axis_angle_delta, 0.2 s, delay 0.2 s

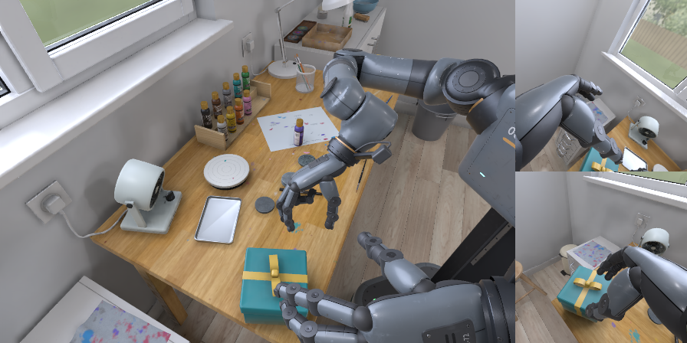R 506 -98 236, 15 45 -88, 94 -34 -2, 58, tips 17 10 124, 27 83 125, 6 84 125, -13 40 67. L 574 74 410, 25 -84 -47, -95 -30 3, 96, tips 17 13 122, 29 -106 124, 6 -107 125, -18 -107 121. Camera 686 202 727, -18 -68 -71, -95 30 -4

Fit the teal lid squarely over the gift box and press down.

done
